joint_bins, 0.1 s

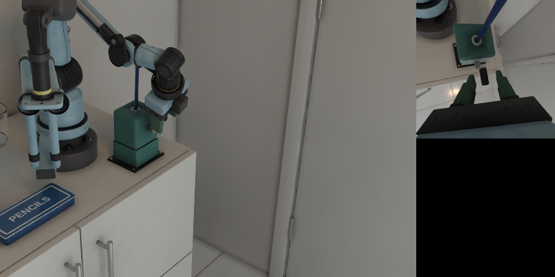R joints 40 -3 123 24 108 5, 231 -86 138, 1 49 -87, 65 66 38, 46. Camera 93 -1453 905, 15 85 -51, 99 -15 4

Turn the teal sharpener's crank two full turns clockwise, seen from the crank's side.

128 128 128 128 128 128 16
